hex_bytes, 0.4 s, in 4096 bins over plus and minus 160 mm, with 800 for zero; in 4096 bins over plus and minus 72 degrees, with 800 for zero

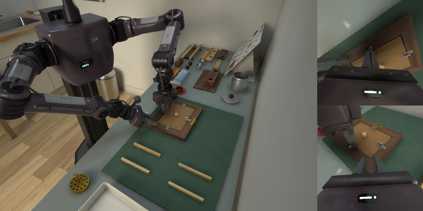R -37 647 666, 78 58 22, 27 0 -96, 30. L 22 645 738, 0 100 0, 91 0 41, 2. Base. Camera 690, -1 64 77, 100 2 0

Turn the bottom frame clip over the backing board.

800800800800800800B9581885A8007FF80150EFFF800800800
